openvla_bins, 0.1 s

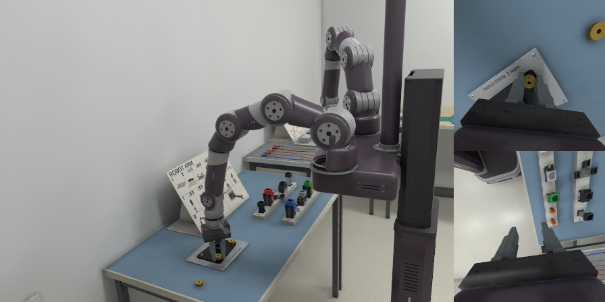R 457 -7 1667, 8 96 28, -84 -8 53, 48. L -30 371 1328, 9 96 28, -96 15 -22, 23. Base. Camera 762, -8 -95 -29

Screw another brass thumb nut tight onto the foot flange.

128 128 128 128 128 128 130 128 128 128 132 169 140 20 128 128 128
